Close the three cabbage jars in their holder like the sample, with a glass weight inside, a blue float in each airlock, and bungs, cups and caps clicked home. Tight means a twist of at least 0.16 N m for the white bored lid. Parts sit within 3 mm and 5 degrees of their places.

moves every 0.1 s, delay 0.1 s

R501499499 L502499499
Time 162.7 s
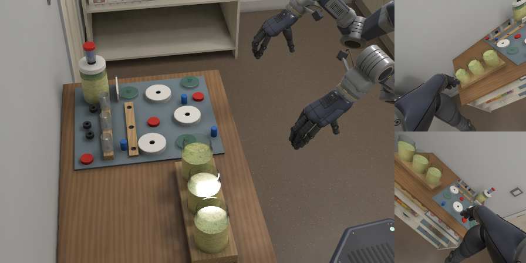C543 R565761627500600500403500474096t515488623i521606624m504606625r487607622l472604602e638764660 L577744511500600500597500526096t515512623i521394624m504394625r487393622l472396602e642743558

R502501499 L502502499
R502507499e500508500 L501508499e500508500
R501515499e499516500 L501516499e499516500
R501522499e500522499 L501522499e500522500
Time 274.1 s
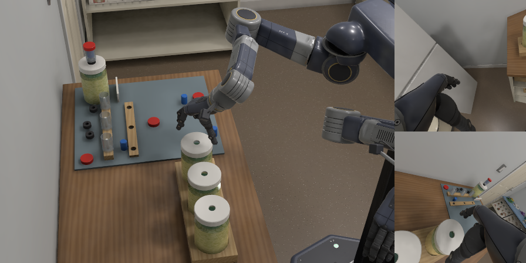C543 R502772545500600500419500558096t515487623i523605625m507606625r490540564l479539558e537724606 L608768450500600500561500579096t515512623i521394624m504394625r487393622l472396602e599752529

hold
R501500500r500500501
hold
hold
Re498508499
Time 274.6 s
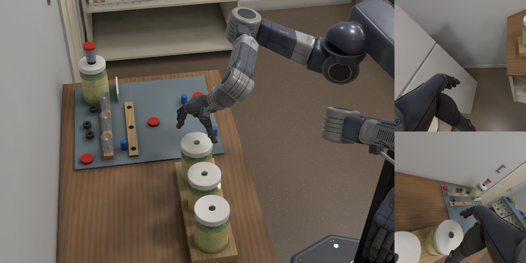C543 R502772545500600500419500558096t515487623i523604625m507606625r490540566l478539560e537724606 L608768450500600500561500579096t515512623i521394624m504394625r487393622l472396602e599752529

Re496519497
Re496521496
hold
hold
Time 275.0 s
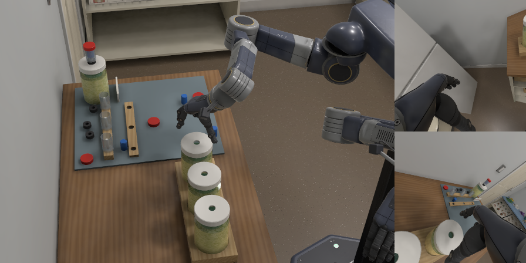C543 R502772545500600500419500558096t515487623i523604625m507606625r490540566l478539560e536730606 L608768450500600500561500579096t515512623i521394624m504394625r487393622l472396602e599752529

hold
B500499500
B503491500
B508477501
B513463501
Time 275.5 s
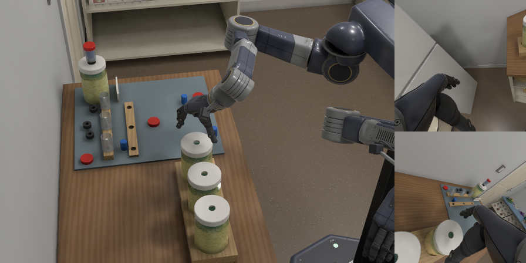C543 R502771545500600500419499558096t515487623i523604625m507606625r490540566l478539560e535730607 L608768450500600500561500579096t515512623i521394624m504394625r487393622l472396602e598752530

B516454501
B517452501
B516455501
B513463501
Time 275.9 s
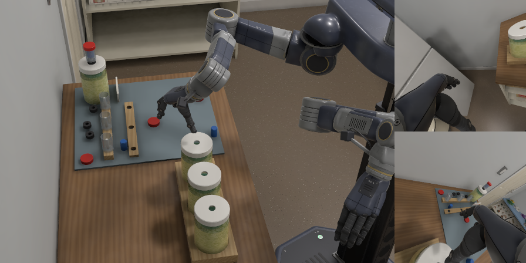C543 R485772558500600500419500558096t515487623i523604625m507606625r490540566l478539560e520730618 L591768463501600500561500579096t515512623i521394624m504394625r487393622l472396602e582752542

B509476500
hold
hold
hold
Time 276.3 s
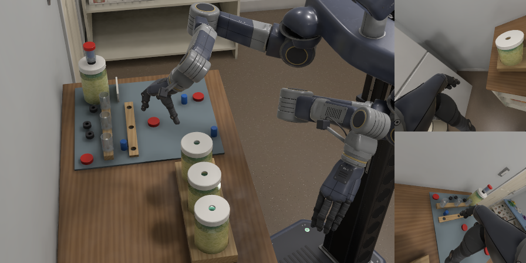C543 R476772565500600500419500558096t515487623i523604625m507606625r490540566l478539560e510730625 L582768471501600500561500579096t515512623i521394624m504394625r487393622l472396602e572751548

hold
hold
hold
hold
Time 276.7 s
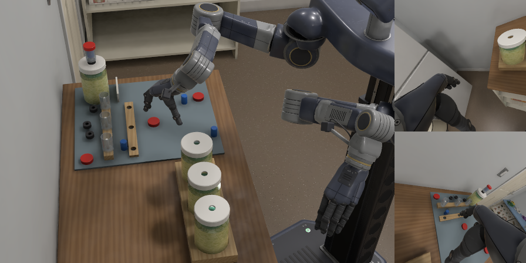C543 R477771564500600500419500558096t515487623i523604625m507606625r490540566l478539560e510730625 L584768469500600500561500579096t515512623i521394624m504394625r487393622l472396602e573752549

hold
hold
hold
R494497503500498500500t500507502i500495501m500495500e502493503
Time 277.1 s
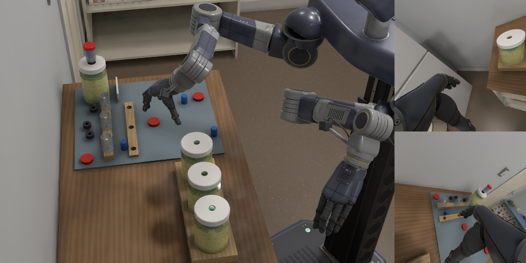C543 R477772565500600500419500558096t515487623i523604625m507606625r490540566l478539560e510730625 L583768470500600500561500579096t515512623i521394624m504394625r487393622l472396602e573752549

R486495507500496500500t500514502i500488501m500488500e504490508
R477500512500493500500t500514501m500488500e505497512
R468507515500490500500t500510500i501494499m500488500e506504516
R461513518500489500500i501493499m500488500e506511517
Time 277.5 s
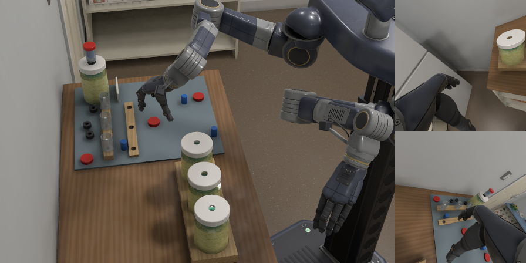C543 R471771567500600500415500553081t515498625i523593627m507595625r490540566l478539560e512728629 L583768470500600500561500579096t515512623i521394624m504394625r487393622l472396602e573752549

R458517520500488501500i500491499m500488500e506513516
R457521521500487501500t500502498i500490500m500488500e505514513
R457522520500487501500t500508499i500488500m500493500e504516510
R457524520499487501500t500511500i500495500m500495500e503517507
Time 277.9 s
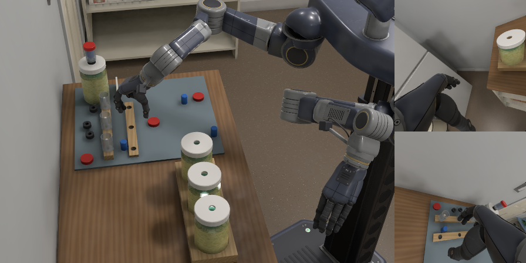C543 R452779576501600501407500537062t515505625i524583625m507581625r490540566l478539560e514733635 L583768470500600500561500579096t515512623i521394624m504394625r487393622l472396602e573752549

R458525519499488501500t500512500i500495500m500496500
R459527519500488501500t500505500i500496499m500495499
R460529518500488501500t501519497i499487498m499488497r500500498l501501498
R462531518500489501500t500501500i500499500m500499500r499500500l501500500
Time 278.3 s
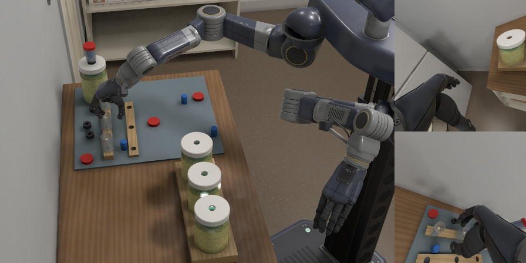C543 R433790584501600500402501519042t515517624i524575625m506574625r490540566l478539560e515740636 L583768470500600500561500579096t515512623i521394624m504394625r487393622l472396602e573752549

R465531516500490501500t499499500i500503501m500504501r500500501
R473530512500492502500r500500501e494515483
R481527508500494502500
R490519505500496501500t500499500
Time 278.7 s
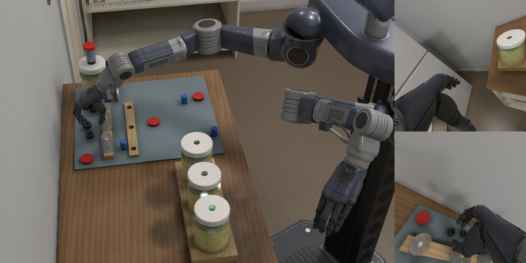C543 R417804592501600500400501504039t515520624i524573626m506574625r490540566l479539560e512748630 L583768470500600500561500579096t515512623i521394624m504394625r487393622l472396602e573752549

R497512501
R500506500
R501502499
hold
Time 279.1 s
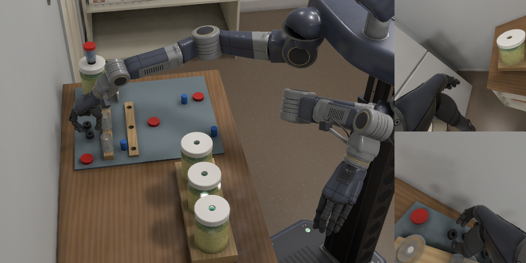C543 R414810593500600500400500500040t515519624i524574626m506574625r490540566l479539560e512751627 L583768470500600500561500579096t515512623i521394624m504394625r487393622l472396602e573752549

hold
hold
R502503500
R502506500
